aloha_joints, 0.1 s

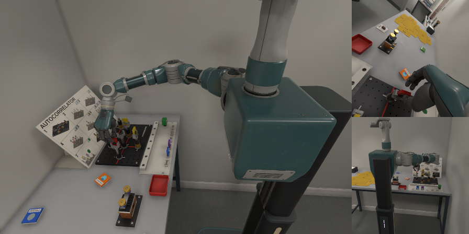R joints 81 51 -89 72 119 -67 -71, 593 -220 150, 0 -3 -100, 12 99 -3, 19, tips 15 29 125, 24 64 126, 6 63 125, -10 42 60, -22 39 56. Torso joints 799. Base. Camera 207 386 698, 10 -81 -57, -99 -9 -5
[1.407, 0.882, -1.558, 1.258, 2.083, -1.163, -1.232, 0.20, 0.015, 0.029, 0.125, 0.024, 0.064, 0.126, 0.006, 0.063, 0.125, -0.010, 0.042, 0.060, -0.022, 0.039, 0.056, 0.799, 0.000, 0.000, 0.000]

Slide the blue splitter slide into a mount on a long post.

[1.450, 1.023, -1.577, 1.489, 1.998, -1.037, -0.947, 0.23, 0.015, 0.028, 0.125, 0.024, 0.065, 0.126, 0.007, 0.065, 0.125, -0.010, 0.040, 0.063, -0.021, 0.039, 0.059, 0.798, 0.000, 0.000, 0.000]
